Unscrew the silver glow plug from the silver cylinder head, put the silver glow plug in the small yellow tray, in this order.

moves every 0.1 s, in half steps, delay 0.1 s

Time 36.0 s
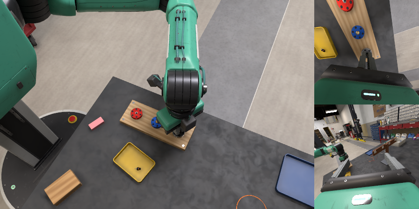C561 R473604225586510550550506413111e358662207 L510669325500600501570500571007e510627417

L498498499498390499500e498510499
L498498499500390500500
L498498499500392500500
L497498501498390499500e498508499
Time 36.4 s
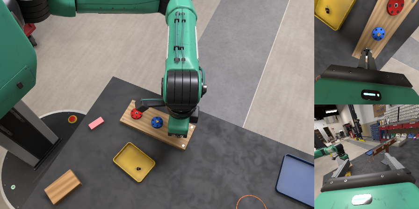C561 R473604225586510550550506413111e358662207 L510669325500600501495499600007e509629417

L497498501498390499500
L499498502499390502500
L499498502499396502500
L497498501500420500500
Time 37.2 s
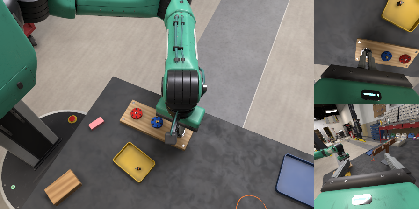C561 R473604225586510550550506413111e358662207 L510669325500600500410500544007e508633416

L499498502500510500513
L499498502500526500500
L497498501500560500500e504488502
L497498501500592500500
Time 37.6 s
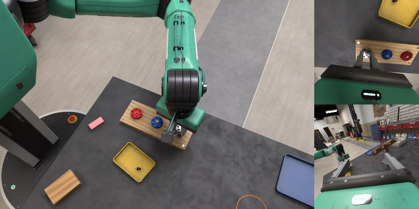C561 R473604225586510550550506413111e358662207 L510669325500600500418500557020e508633416

L500498500500606500500
L500500500500610500500
L499498502500610500500
L499498502500610500500e504484502
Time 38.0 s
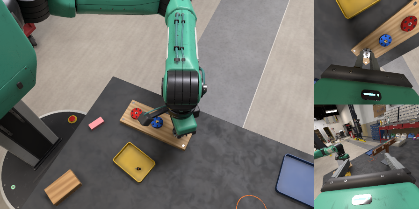C561 R473604225586510550550506413111e358662207 L510669325500600500484500599020e509630417

L499498502500610500500
L497498501500610500500
L497498501500610500500
L499498502500610500500
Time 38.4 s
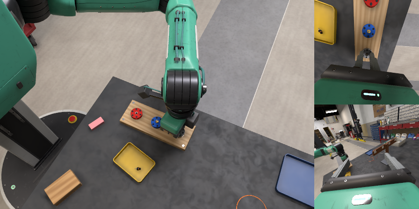C561 R473604225586510550550506413111e358662207 L510669325500600500570500571020e510627417

L499498502500610500500
L499498502500610500500e504486497
L500498500500612500500
L500498500500610500500
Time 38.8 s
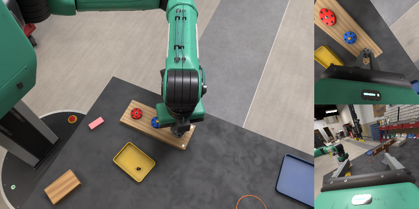C561 R473604225586510550550506413111e358662207 L510669325500600500600500506020e510625418

L497498501500610500500
L497498501498610499500
L497498501498608499500e502488501
L499498502500610500500
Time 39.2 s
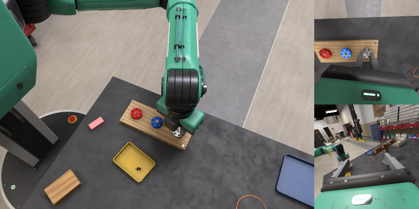C561 R473604225586510550550506413111e358662207 L510669325500600500564500423020e510623418

L499498502500610500500
L497498501500610500500
L497498501501610498500
L500498500499612497500e502492501
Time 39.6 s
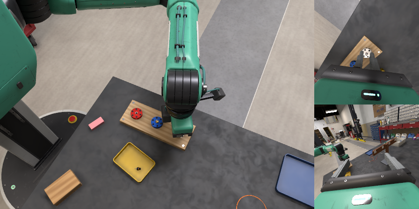C561 R473604225586510550550506413111e358662207 L510669325500600500486500401020e511622418

L500498500498610499500
L499498502500602500500
L497500501500580500500
L497498501500550500500
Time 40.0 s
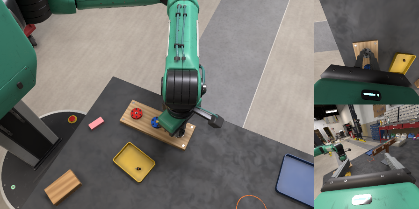C561 R473604225586510550550506413111e358662207 L510669325500600500423500436020e511620418

L499498502500524500500
hold
hold
hold
L497498501500490500480
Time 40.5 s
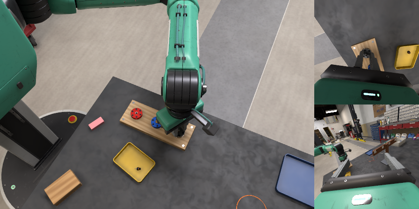C561 R473604225586510550550506413111e358662207 L510669325500600500416500445020e511620418

L497498501500474500500e502494496
L499498502500442500500
L498498499500412500500
L498498499500396500500
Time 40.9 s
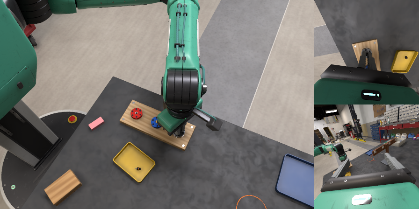C561 R473604225586510550550506413111e358663207 L510669325500600500438500422007e511620418

L498498499500394500500
L498498499498394499500
L498498499498394499500e500502496
L498498499500394500500
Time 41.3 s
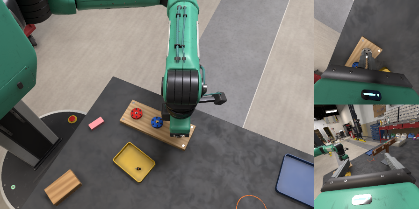C561 R473604225586510550550506413111e358662207 L510669325500600500504500400007e511622418

L498498499500394500500
L498498499500394500500
L498498499498394499500
L498498499498394499500
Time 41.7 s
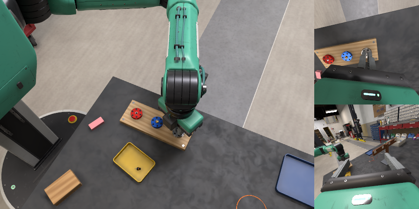C561 R473604225586510550550506413111e358662207 L510669325500600501575500433007e511623418

L498498499497394501500e499506497
L498498499499394502500
L498498499500394500500
L498496499500394500500
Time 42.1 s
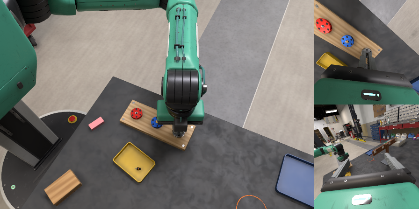C561 R473604225586510550550506413111e358662207 L510669325500600500600500508007e510625418

L498496499498394499500
L498496499498394499500e499506497
L497494501498394499500
L497494501498396499500
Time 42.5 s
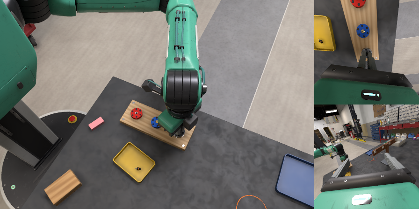C561 R473604225586510550550506413111e358662207 L510669325500600501563499578007e510627417

L497494501499394502500
L498492499499394502500e500506496
L498492499500394500500e500506496
L497492501498394499500e498508495
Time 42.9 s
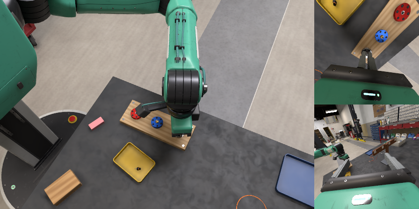C561 R473604225586510550550506413111e358662207 L510669325499600500478499598007e509629417

L497492501498394499500e498508499
L497492501500394500500
L497492501500400500500
L497492501500424500500
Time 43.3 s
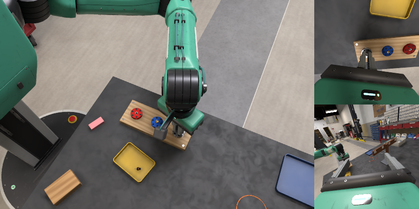C561 R473604225586510550550506413111e358662207 L510669325500600500415500552007e509632417

L497492501500450500500
L499498502500476500500
hold
hold
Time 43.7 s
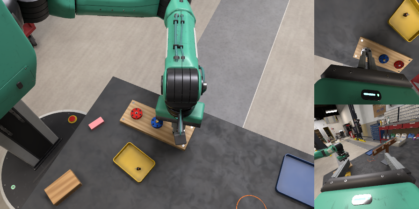C561 R473604225586510550550506413111e358662207 L510667325500600500403500523007e509633416

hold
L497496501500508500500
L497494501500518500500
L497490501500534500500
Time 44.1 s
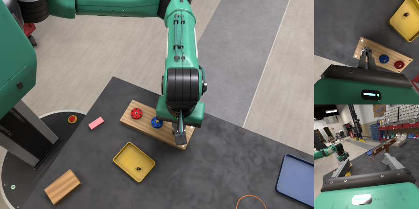C561 R473604225586510550550506413111e358662207 L510668325500600500403500525007e509633416

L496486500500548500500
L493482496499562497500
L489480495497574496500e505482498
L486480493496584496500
